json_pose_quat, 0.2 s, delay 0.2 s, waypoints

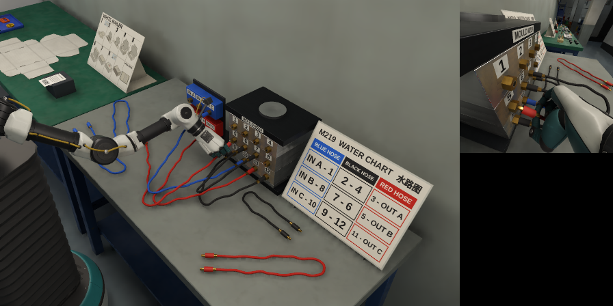R 536 -678 946, 47 -21 -86, -40 -92 0, 0, tips 17 35 106, 19 55 108, 7 45 62, -10 43 56, -22 42 51. Base. Camera -603 -1311 2010, 68 37 -64, 48 -88 1
{"arm": {"position": [0.536, -0.678, 0.946], "rotation": [0.055, 0.944, -0.195, 0.261], "gripper": 0.000, "thumb": [0.017, 0.035, 0.106], "index": [0.019, 0.055, 0.108], "middle": [0.007, 0.045, 0.062], "ring": [-0.010, 0.043, 0.056], "little": [-0.022, 0.042, 0.051]}, "base": [0.000, 0.000, 0.000]}

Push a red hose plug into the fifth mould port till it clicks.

{"arm": {"position": [0.540, -0.680, 0.947], "rotation": [0.055, 0.944, -0.195, 0.262], "thumb": [0.018, 0.045, 0.101], "index": [0.021, 0.046, 0.102], "middle": [0.007, 0.044, 0.063], "ring": [-0.011, 0.044, 0.055], "little": [-0.021, 0.042, 0.051]}, "base": [0.000, -0.001, 0.000]}
